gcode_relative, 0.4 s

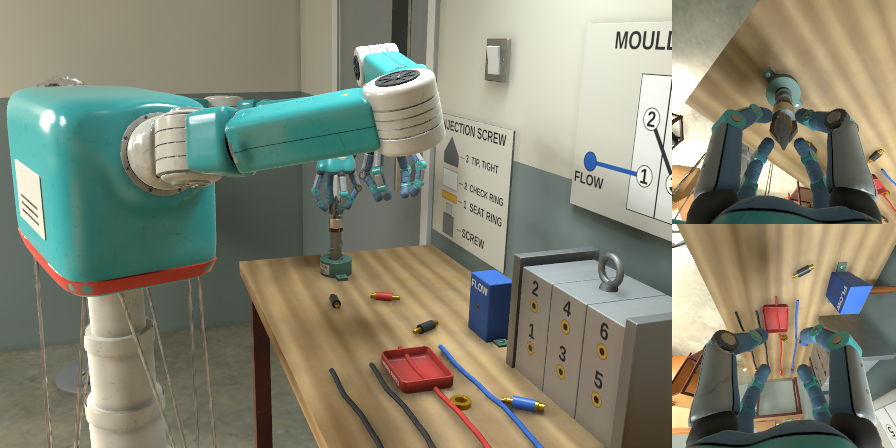R 380 -336 269, -3 -29 -96, 42 -87 25, 50, tips 0 -32 123, 32 0 123, 0 32 123, -32 0 123. L 500 6 159, 0 -1 -100, 96 -28 0, 37, tips 0 25 123, 26 0 123, 0 -25 123, -26 0 123. Base. Camera -332 -1177 520, 55 79 -27, 82 -57 0

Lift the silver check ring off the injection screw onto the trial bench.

T1 G91 G1 X0.0 Y0.0 Z0.0 A0.0 B0.0 C0.0 S50.0
T2 G91 G1 X0.3 Y-1.1 Z0.1 A0.5 B-0.4 C-43.5 S32.8
T2 M100 (thumb) 0.0 -3.2 -0.1
T2 M100 (index) -3.8 0.0 -0.2
T2 M100 (middle) 0.0 4.1 0.1
T2 M100 (ring) 3.4 0.0 -0.1
